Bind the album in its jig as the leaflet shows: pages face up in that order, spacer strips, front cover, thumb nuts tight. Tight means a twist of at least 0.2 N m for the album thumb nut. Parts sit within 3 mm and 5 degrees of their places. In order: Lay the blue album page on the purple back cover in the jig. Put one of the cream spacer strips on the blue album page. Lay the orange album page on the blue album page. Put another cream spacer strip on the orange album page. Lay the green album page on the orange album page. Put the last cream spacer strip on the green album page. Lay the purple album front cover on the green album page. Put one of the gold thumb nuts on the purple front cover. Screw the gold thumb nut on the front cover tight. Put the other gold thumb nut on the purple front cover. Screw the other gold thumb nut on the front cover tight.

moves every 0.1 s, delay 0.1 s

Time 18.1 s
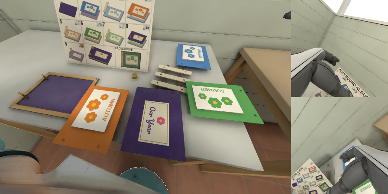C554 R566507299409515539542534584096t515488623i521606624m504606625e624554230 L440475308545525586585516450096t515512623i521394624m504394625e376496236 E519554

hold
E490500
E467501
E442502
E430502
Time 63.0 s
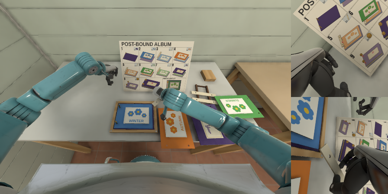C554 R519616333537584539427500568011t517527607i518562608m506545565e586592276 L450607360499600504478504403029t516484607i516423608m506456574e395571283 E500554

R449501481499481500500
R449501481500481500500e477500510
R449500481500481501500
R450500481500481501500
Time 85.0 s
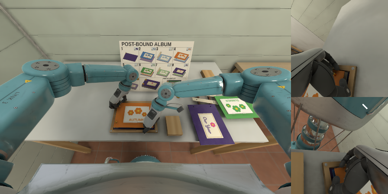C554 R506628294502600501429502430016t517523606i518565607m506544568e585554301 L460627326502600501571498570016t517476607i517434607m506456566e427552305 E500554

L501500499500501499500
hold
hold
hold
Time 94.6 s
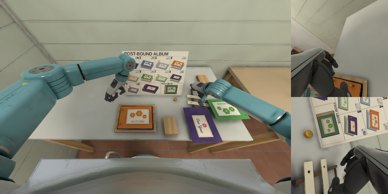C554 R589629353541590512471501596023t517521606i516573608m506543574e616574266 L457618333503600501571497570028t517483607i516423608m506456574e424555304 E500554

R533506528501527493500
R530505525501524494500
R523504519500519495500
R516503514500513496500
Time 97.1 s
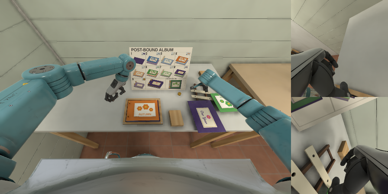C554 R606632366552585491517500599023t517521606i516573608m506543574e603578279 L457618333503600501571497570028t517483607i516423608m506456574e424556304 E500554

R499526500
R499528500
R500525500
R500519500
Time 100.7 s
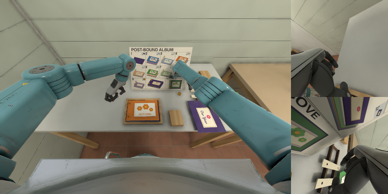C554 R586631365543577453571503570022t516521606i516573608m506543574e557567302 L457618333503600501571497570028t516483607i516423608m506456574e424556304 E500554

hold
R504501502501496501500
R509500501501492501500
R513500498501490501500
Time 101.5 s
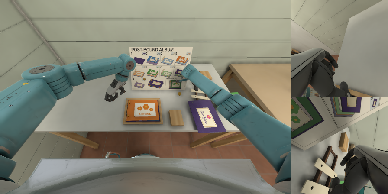C554 R596631366551581471547502588022t516521606i516573608m506543574e582578292 L457618333503600501571497570028t517483607i516423608m506456574e424556304 E500554

R524500499502478504500
R518499500502483503500e532494480
R511500500502489502500
hold
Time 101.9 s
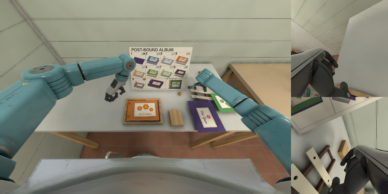C554 R606631366553584490519500598022t516521606i516573608m506543574e600579280 L457618333503600501571497570028t517483607i516423608m506456574e424556304 E500554

R501500500
hold
hold
hold
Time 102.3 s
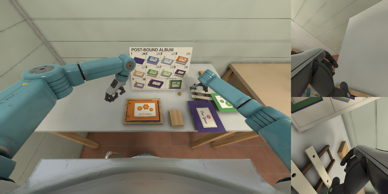C554 R606631366553585491517500599022t516521606i516573608m506543574e603578279 L457618333503600501571497570028t517483607i516423608m506456574e424556304 E500554

R500510500
R500520500
R500527500499500501500
R500528500
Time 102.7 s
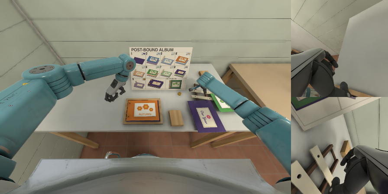C554 R606638366552585491517500598022t516521606i516573608m506543574e600580279 L457618333503600501571497570028t517483607i516423608m506456574e424556304 E500554

R500525499500500500500
R499518499
R500509500
hold
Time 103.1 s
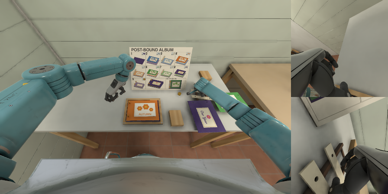C554 R606646366552585490518500598022t516521606i516573608m506543574e597583280 L457618333503600501571497570028t517483607i516423608m506456574e424556304 E500554

R500502500t501500500
hold
hold
Rt502500501
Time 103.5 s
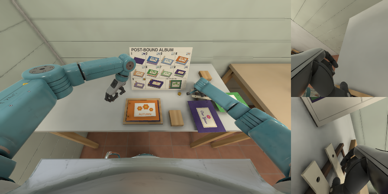C554 R606646366552585490517501598022t515521606i516573608m506543574e597583280 L457618334503600501571497570028t517483607i516423608m506456574e424556304 E500554

Rt502504500i500496500
R501502500t502510500i501490500
Rt502512500i501488500
Ri501490500
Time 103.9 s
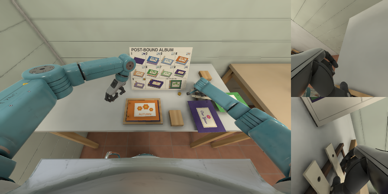C554 R606646366552585490517501598014t516526606i517567608m506543574e597583280 L457618334503600501571497570028t517483607i516423608m506456574e424556305 E500554

Rt502505500i501498500
Rt501496499i500498498
Rt501499498i501495497m500500497
Rt501501497i501493496
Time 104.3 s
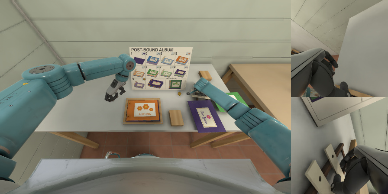C554 R606646366552585491517500598011t516527607i518564608m506543574e597583280 L457618333503600501571497570028t517483607i516423608m506456574e424556305 E500554

Rt502504498i501495498m500500497
R500499501t502506498i501493498m500500497
R501495506m500500497
R499487508t501504498m500500497
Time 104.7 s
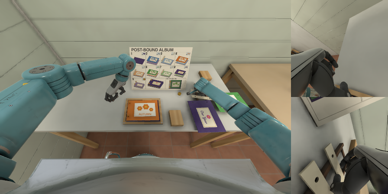C554 R606646367552585490517501598010t517528607i518563608m507544570e597583280 L457618333503600501571497570028t517483607i516423608m506456574e424556305 E500554

R495473504501498500500t500502498i501494498m500500497
R485469496500494500500t499501498i501495498m500500497
R468478489500488500500m500500497
R454490486500483500500t499502498i501494498m500501498e511501489
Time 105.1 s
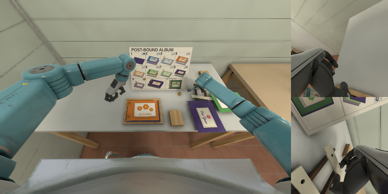C554 R602635367552585494511500599010t517528607i518563608m507544566e599580280 L457618333503600501571497570028t517483607i516423608m506456574e424556304 E500554

R449497484500481500500t500503498i501494497m500501498e507502491
R449500483499481500500t500504498i501493497
R448501483499481500500t500505497
R448501484500480500500i502492496m500500499
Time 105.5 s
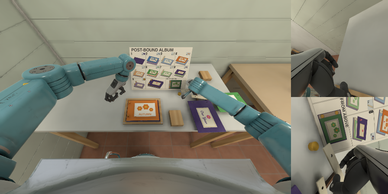C554 R578634360552585510480500598011t517528607i518563608m507545564e602582275 L457618334503600501571497570028t517483607i516423608m506456574e424556304 E500554

R448501484500480500500t499503497i501493497
R449500484500481500500t499502498i501494497
R449500484500481501500t499500498i501495498e494504503
R449501484500481501500t499501498m500500501
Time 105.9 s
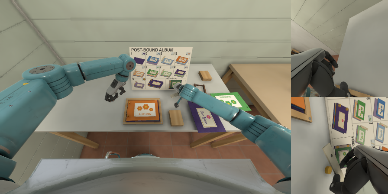C554 R558634355548585523456500590011t517528607i518563608m507545563e601585274 L457618333503600501571497570028t517483607i516423608m506456574e424556304 E500554

R450501485500481500500i501495498
R450500484500481500500i500496498m500500502
R449500484499480500500
R449500484499481500500
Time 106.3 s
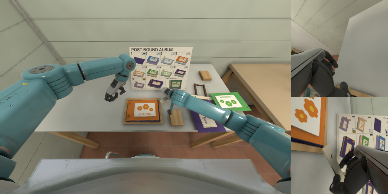C554 R536634348539585536433500574011t517527606i518562608m507545564e597587275 L457618333503600501571497570028t517483607i516423608m506456574e424556304 E500554

R449500484500481501500e483502510
R449501484500481501500
R450501485500480500500
R450500485500480500500
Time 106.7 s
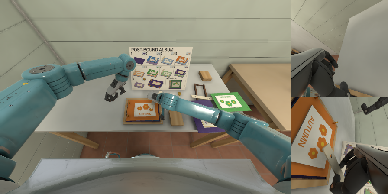C554 R514634342528585545415500552011t517527606i518562608m507545565e589588279 L457618333503600501571497570028t517483607i516423608m506456574e424556304 E500554

R449500484500481501500
R449500484500481501500
R450500484500481500500
R452501485499481500500i501495498
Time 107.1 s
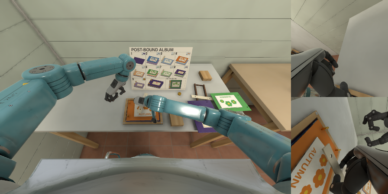C554 R489634334512585552403500523011t517527606i518562608m507545565e576588285 L457618333503600501571497570028t517483607i516423608m506456574e424556304 E500554

R455502487499483500500t499503498i501494497m500500499e474492514
R463505489500486500500t499504498
R474509492500490501500i501493497m500500498
R485510495500494501500
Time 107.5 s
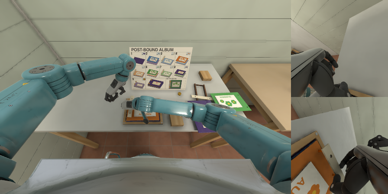C554 R474636330502585553400500504011t517528607i518563608m507545564e568586289 L457618333503600501571497570028t517483607i516423608m506456574e424556304 E500554

R494507497i501493497
R499503499500499500500t499500499i501495498
Rm500500501
hold
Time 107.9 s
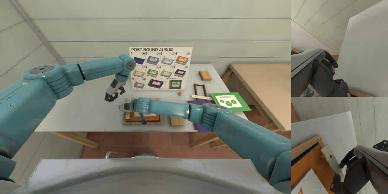C554 R471638329500585553400500500011t516528607i518562608m507545563e565587289 L457618333503600501571497570028t517483607i516423608m506456574e424556304 E500554

Rm500500502
hold
R500500500497500500500
R499500501494500499500
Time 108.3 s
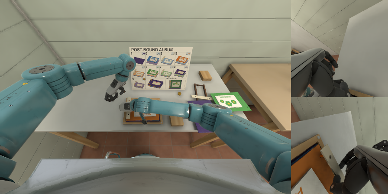C554 R471638329500585552400500500011t516527607i518562608m507545565e565586289 L457618333503600501571497570028t517483607i516423608m506456574e424556304 E500554

R499500501493501499500
R499499500494501499500
R499499500496500499500
hold
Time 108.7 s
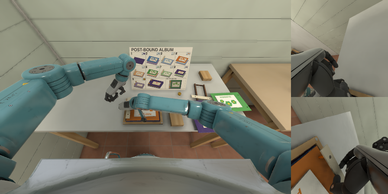C554 R471638329501589545400501500011t516527607i518562608m507545565e563584291 L457618333503600501571497570028t517483607i516423608m506456574e424556304 E500554

R500500500499500500500
hold
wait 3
R501501500
hold
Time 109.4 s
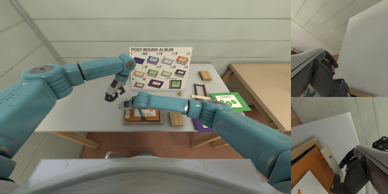C554 R471638329501590544400501500011t516527607i518562608m507545565e563584292 L457618333503600501571497570028t517483607i516423608m506456574e424556304 E500554

hold
hold
R499501500500501499500
R499502500
R499502500500501499500
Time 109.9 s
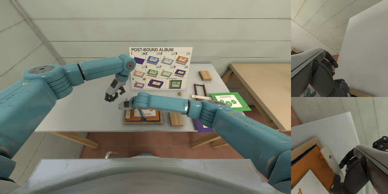C554 R471639329502590544400502501011t516527607i518562608m507545565e562584291 L457618333503600501571497570028t517483607i516423608m506456574e424556304 E500554

hold
R500501500
R500502500
R500503500
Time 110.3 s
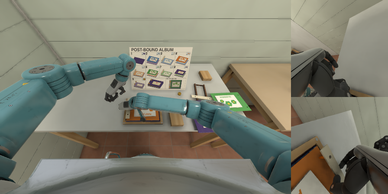C554 R471639329503590544400503502011t516527607i518562608m507545565e562584291 L457618333503600501571497570028t517483607i516423608m506456574e424556304 E500554

hold
R500503500
R500504500
hold
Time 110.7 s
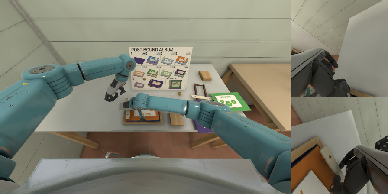C554 R471641329503590544400503502011t516527607i518562608m507545565e562585291 L457618333503600501571497570028t516483607i516423608m506456574e424556304 E500554

hold
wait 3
R500499500
hold
hold
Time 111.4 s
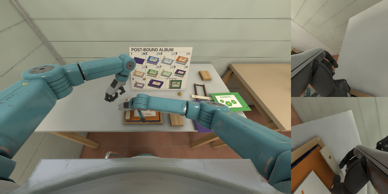C554 R471641329503590544400503502011t516527607i518562608m507545565e562585291 L457618333503600501571497570028t517483607i516423608m506456574e424556304 E500554

hold
R500501500t500502498
R499503500
R499506500501501500500
R499506500
R500506500
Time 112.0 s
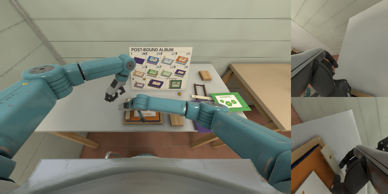C554 R471642329504589545400503502011t516527607i518562608m507545565e561586290 L457618333503600501571497570028t517483607i516423608m506456574e424556304 E500554

R500506500
R500505500500501500500
R500503500
hold
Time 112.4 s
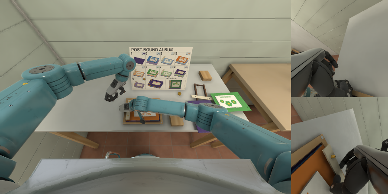C554 R471644329504589545400503503011t516527606i518562608m507545565e561587289 L457618333503600501571497570028t517483607i516423608m506456574e424556304 E500554

hold
Rt500502499 L497501498500496500500
Rt500501499i500498499 L495503495500492500500e494498499
R499499500t500499500i500501500 L492505492500488501500e491496499
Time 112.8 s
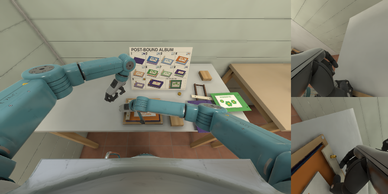C554 R471645329504589545400503503011t516527607i518562608m507545565e561587289 L457618333503600501570497571028t517483607i516423608m506456574e424556304 E500554

L490506491499485501500e488494498
R500496500t500498500i500502500 L489507489499483501500e486494498
R500490500t500497500i500503500 L487507488499481500500e483492497
R500478500t500493501i499509500m500499504 L487508488499480500500e482497495
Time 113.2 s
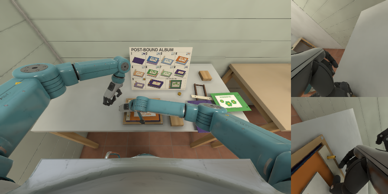C554 R471644329504589545400503503013t516526607i518563608m507545565e561587289 L453621329501600501554499584028t517483607i516423608m506456574e419554304 E500554

R501468501499502500500t499489502i498514499m500500506 L487508488499480501500
R504468505497510501500t499492500i498511499m500500506 L487508487499481501500
R509476509494519501500t500497499m500500505 L487507488499481500500
R511485511492525502500 L488507489499482500500
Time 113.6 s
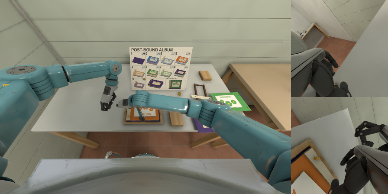C554 R471633330506590543400502509029t515516608i516576608m507544570e562584292 L447624324500600500527500596028t516483607i516423608m506456574e411554301 E500554

R512492512492528503500m500500502 L489507490499483500500
R513497512492529504500e494505496 L491506491500486501500
R513498513493529504500 L493504493500489500500
R514498513493528505500 L495503495499492500500
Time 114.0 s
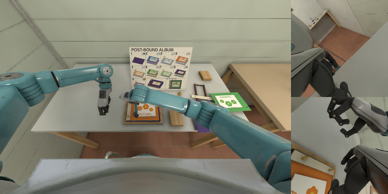C554 R478629335516596525414501551029t516516607i516577607m507544574e560586290 L442627319499600500501500600028t516483607i516423608m506456574e402556296 E500554

R514499512494528506500 L497502497499495500500
R514499512495528506500 L498501499
R514500512495528507500
R515500512496529508500
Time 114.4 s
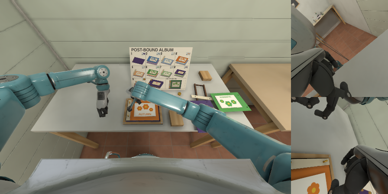C554 R483628339515598511438501578029t516516607i516577607m507544574e558588288 L441628318499600499495501600028t516483607i516423608m506456574e401557295 E500554

R515500511497528508500
R514500510498526507500e497504496
R513501509499524506500
R510500508500519505500
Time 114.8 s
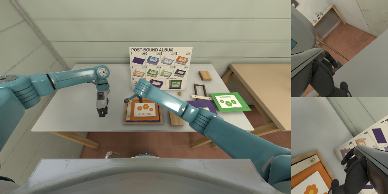C554 R489628343506600501474501597029t516516607i516577607m507544574e557591285 L441628318500600499495501600028t516483607i516423608m506456574e401557295 E500554

R507500505500513504500
R504500502500507502500
hold
hold
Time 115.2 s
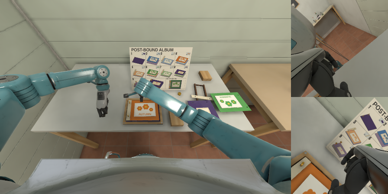C554 R492628345500600500495500600029t516516607i516577607m507544574e556592284 L441628318500600499495501600028t516483607i516423608m506456574e401557295 E500554

hold
B503496494
B507488484
B511480472
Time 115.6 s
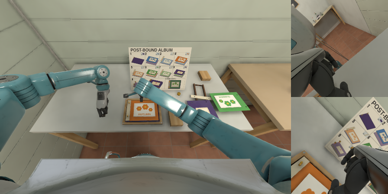C554 R492628345500600500495500600029t516516607i516577607m507544574e556592284 L441628318500600499495501600028t516483607i516423608m506456574e400557294 E500554

R503501502 B515472462
B518464452
B521458444
B523453436
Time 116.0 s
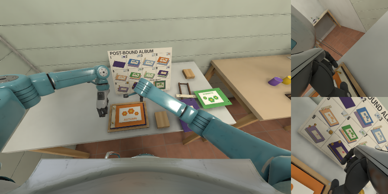C554 R492628345500600500495500600029t516516607i516577607m507544574e553592284 L441628318500600499495501600028t516483607i516423608m506456574e397557291 E500554

B525449431
B526446427
B527444424
B527443423
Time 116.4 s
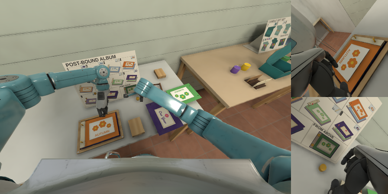C554 R492628345500600500495500600029t516516607i516577607m507544574e556592284 L441628318500600498495502600028t516483607i516423608m506456574e401557295 E500554

B527444424
B526446427
B524449432
B522454438
